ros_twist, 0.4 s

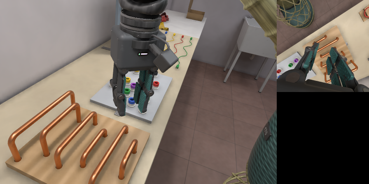R 537 237 240, 0 0 -100, 69 73 0, 33. Camera 415 516 479, 29 -76 -58, -89 -43 12

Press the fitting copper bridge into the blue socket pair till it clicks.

twist: {linear: {x: 0.084, y: -0.015, z: -0.067}, angular: {x: 0.02, y: 0.00, z: -1.12}}
gripper: {position: 0.033}
